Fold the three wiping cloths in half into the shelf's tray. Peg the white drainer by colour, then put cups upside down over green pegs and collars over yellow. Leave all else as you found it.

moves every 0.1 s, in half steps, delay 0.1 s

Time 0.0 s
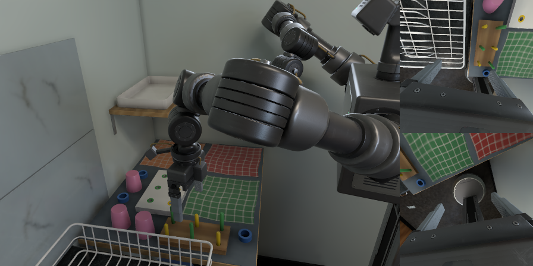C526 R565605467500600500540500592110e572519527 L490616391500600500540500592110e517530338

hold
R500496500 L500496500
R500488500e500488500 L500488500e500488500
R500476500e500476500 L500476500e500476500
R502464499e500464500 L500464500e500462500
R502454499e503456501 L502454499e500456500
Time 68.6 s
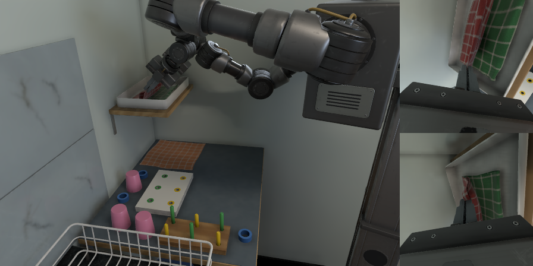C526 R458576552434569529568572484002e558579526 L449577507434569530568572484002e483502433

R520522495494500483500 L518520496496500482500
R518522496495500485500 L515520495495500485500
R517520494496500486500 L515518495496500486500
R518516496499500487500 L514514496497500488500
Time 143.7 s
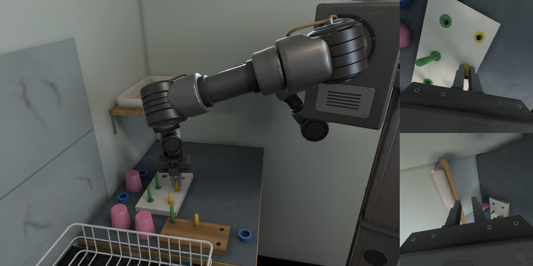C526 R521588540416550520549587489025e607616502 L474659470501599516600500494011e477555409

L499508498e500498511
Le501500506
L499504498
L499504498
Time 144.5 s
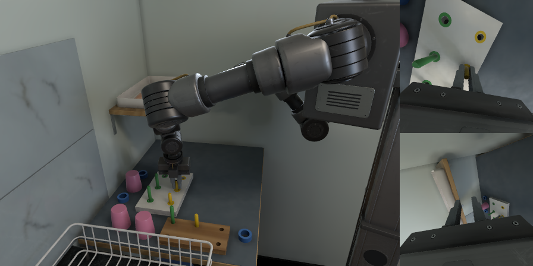C526 R521588540416550520549587489025e607616502 L474661471501599516600500494011e478556410

hold
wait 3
L501500497500500500517
hold
hold
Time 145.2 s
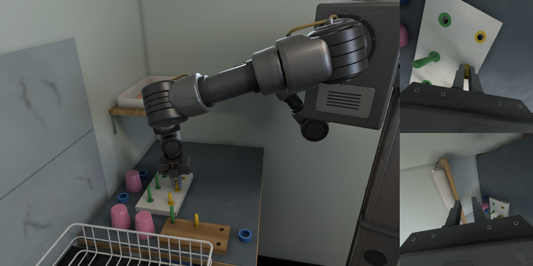C526 R521588540416550520549587489025e607616502 L474661471501599516600500494011e478556410

hold
hold
hold
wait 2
L500494500
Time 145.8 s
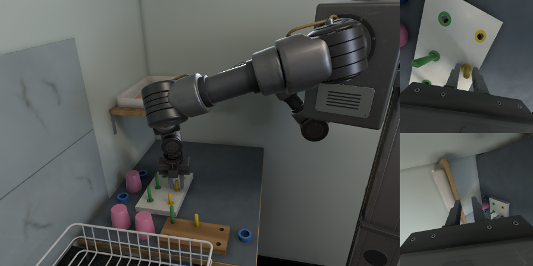C526 R521588540416550520549587489025e607616502 L474661470501599516600500494028e478556410

L500486500
L500474500
L502462499
L502448495
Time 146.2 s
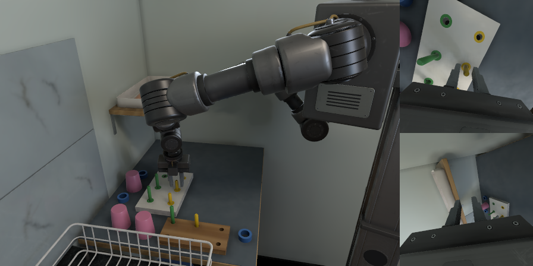C526 R521588540416550520549587489025e607616502 L474658470501599516600500494028e477554409

L505438487
L513434466
L523438445500500500500
L531458424509496500500e488472402
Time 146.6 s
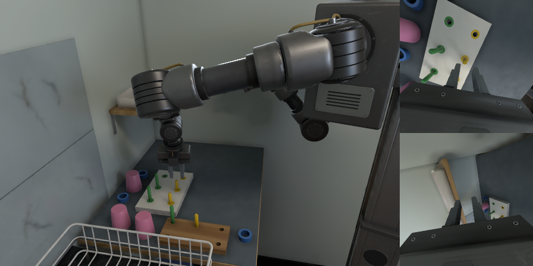C526 R521588540416550520549587489025e607616502 L475645466501599516600500494028e474547403

L536480411517492499500
L540496400522488499500
L543500397522488499500
L543500401522488499500
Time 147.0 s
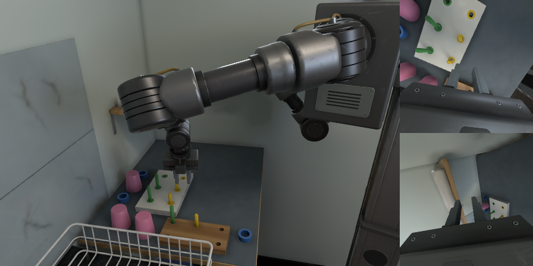C526 R521588540416550520549587489025e607616502 L483641448499596526600501500028e474544380

L539502407520490500500
L534514421518492501500
L527526435513494500500
L520542451
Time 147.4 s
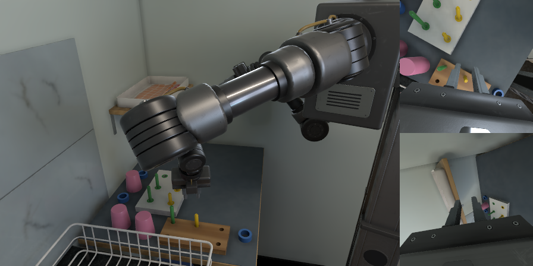C526 R521588540416550520549587489025e607616502 L490643431497592538600501507028e482547353

L512552468e517520479
L508554483e506522499
L505548491
L503542497
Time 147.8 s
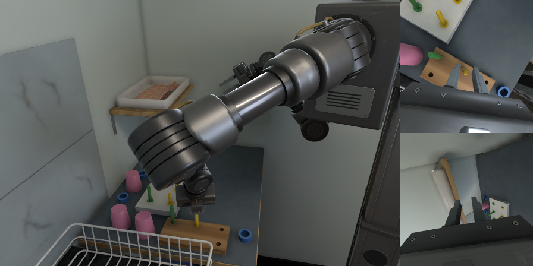C526 R521588540416550520549587489025e607616502 L492653425496592540600500508028e487551346

L502540499
L500530500
L500520500
L498508501
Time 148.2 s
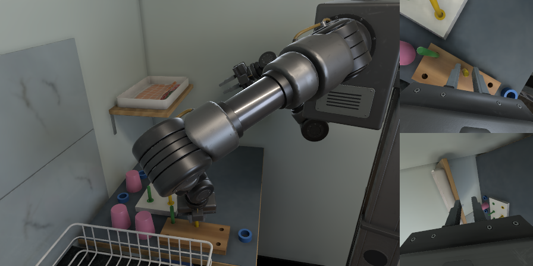C526 R521588540416550520549587489025e607616502 L492660425496592540600500508028e487555348

hold
hold
L502500499500500500472
hold
hold
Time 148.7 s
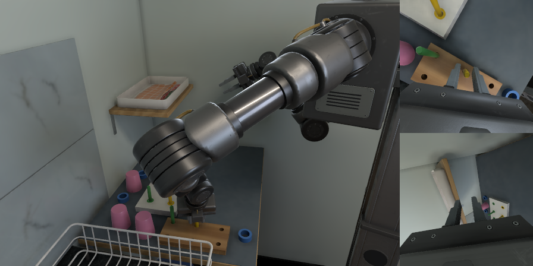C526 R521588540416550520549587489025e607616502 L492660425496592540600500508024e487556348

hold
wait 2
L500496500
L501490502
L501480502
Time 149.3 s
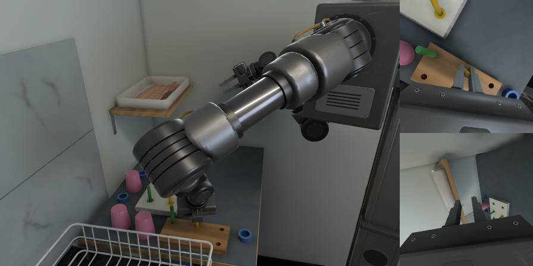C526 R521588540416550520549587489025e607616502 L492660425496592540600500508011e488556348

L501474502502500499500
L499468503
L498466505
L497462512
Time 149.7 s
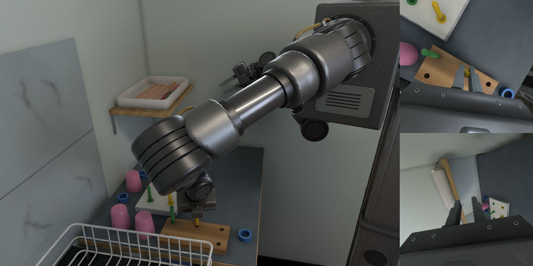C526 R521588540416550520549587489025e607616502 L493657425497591541600500508011e487554347

L496460526
L492466545e476486535
L490478564
L486490581
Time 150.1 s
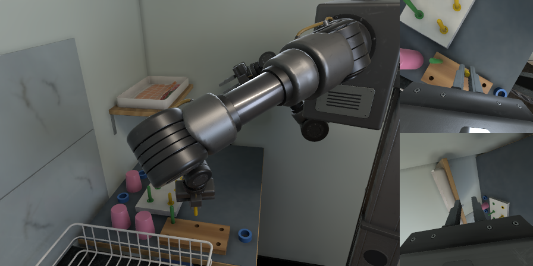C526 R521588540416550520549587489025e607616502 L492648430497591541600500508011e485550349

L487496592
L486500599
L486500601
L485500601e478508602
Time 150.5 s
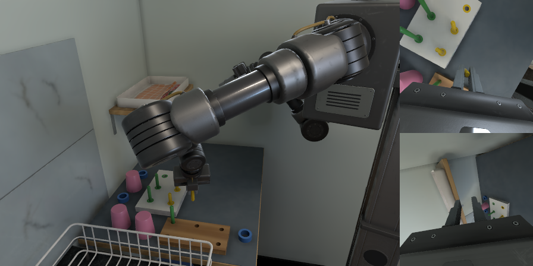C526 R521588540416550520549587489025e607616502 L489647447497591541600500508011e479553365

L485500603
L485500601
L485500597
L484500591
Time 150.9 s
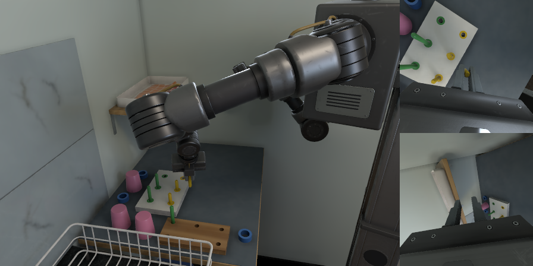C526 R521588540416550520549587489025e608617503 L486648467497591541600500508011e476555384

L485502579
L484504567
L481508555e506502557
L478514543
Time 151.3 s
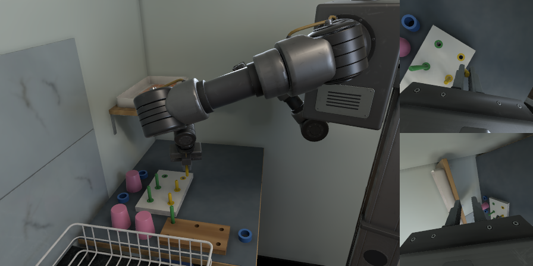C526 R521588540416550520549587489025e607617503 L483648483497591541600500508011e476556400

L477518530
L482520519
L491520509
L497516503
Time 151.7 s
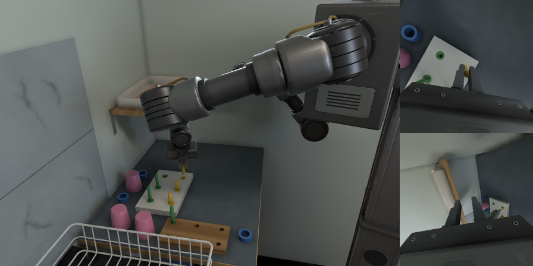C526 R521588540416550520549587489025e607617503 L479651490497591541600500508011e478558407

L500512500
hold
hold
L500500500
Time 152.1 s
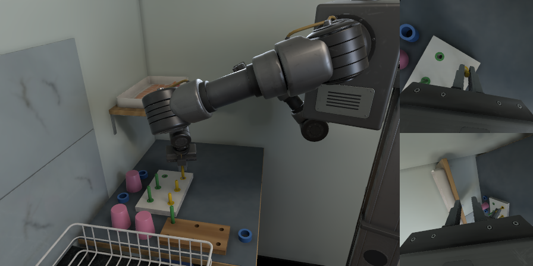C526 R521588540416550520549587489025e607617503 L478654491497591541600500508011e479559408

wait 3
L499502498
L499506498
L499508498
L500510500
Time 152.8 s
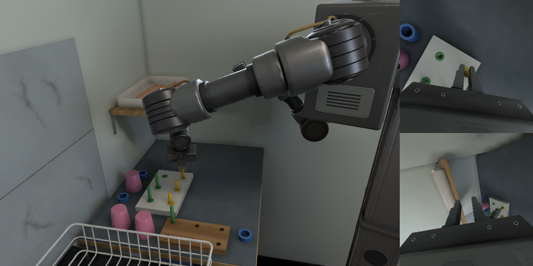C526 R521588540416550520549587489025e607617503 L478654490497591541600500508011e479560408

L500510500
L502510499
L500510500
L500510500
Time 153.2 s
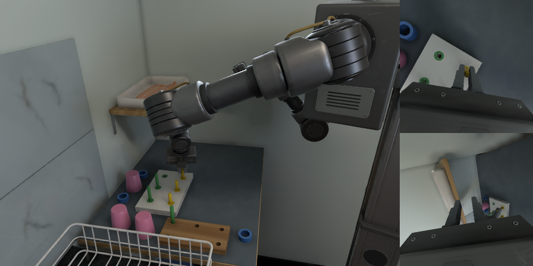C526 R521588540416550520549587489025e607617503 L478656490497591541600500508011e479561408

L500510500
L500510500
L500510500
L502510499
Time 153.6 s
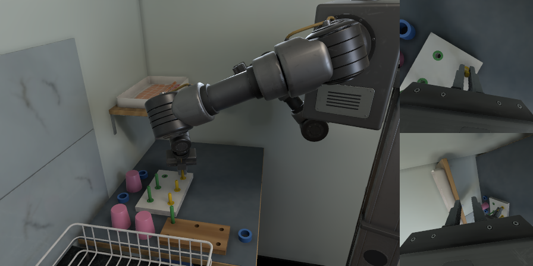C526 R521588540416550520549587489025e607617503 L478658490497591541600500508011e480562409

hold
L500504500
L498504501
hold
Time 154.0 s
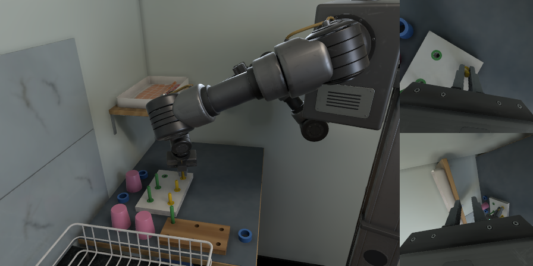C526 R521588540416550520549587489025e607617503 L478660490497591541600500508011e481563409

L500504500
L500504500
hold
L500506500
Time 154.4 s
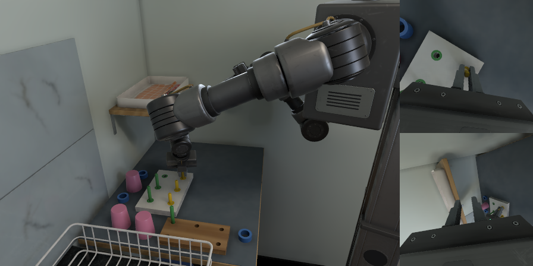C526 R521588540416550520549587489025e607617503 L478661490497591541600500508011e481564409

L500500500
hold
hold
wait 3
L500500500500500500517
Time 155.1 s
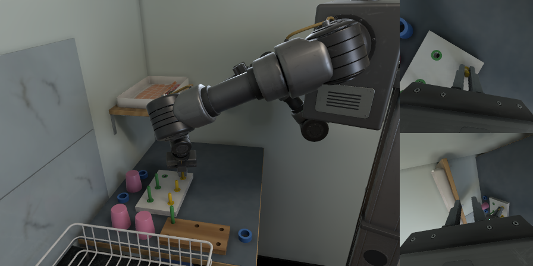C526 R521588540416550520549587489025e607617503 L478660490497591541600500508011e481564409

hold
hold
hold
hold
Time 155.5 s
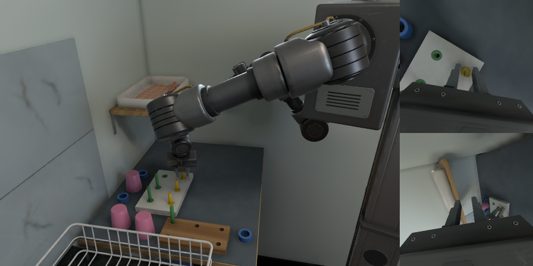C526 R521588540416550520549587489025e607617503 L478661490497591541600500508028e481564409

hold
L501496497
L500488496
L501476493
L501466488
L502456481500498500500
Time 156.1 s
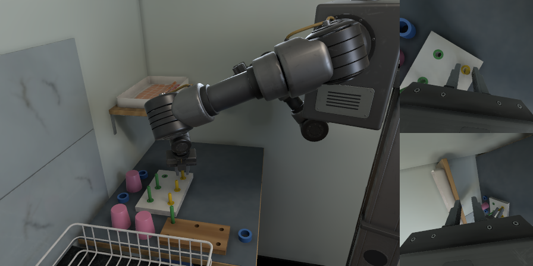C526 R521588540416550520549587489025e607617503 L478657489497591541600500508028e480562408

L501448473502494499500
L500440461504488500500
L499440444509482500503
L497446431510480502500e489474408
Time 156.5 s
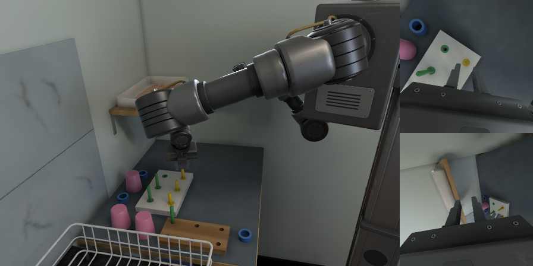C526 R521588540416550520549587489025e607617502 L478647483494590542599500514028e477557400

L495458421510478502500e497478401
L490474410512476503500e507488389
L488492400512474503500e519500377
L485500395513472505500e530506377
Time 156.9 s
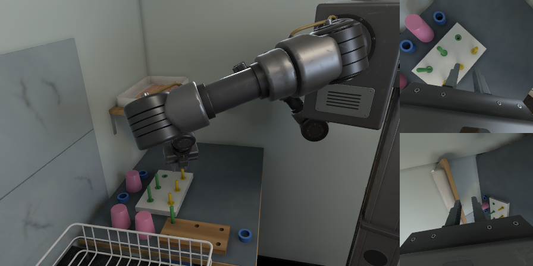C526 R521588540416550520549587489025e607616502 L477639467485587548596500529031e476553380

L486502392513472505500e537502378
L487502394513474505500
L487502398511476506500
L487508414509480505500
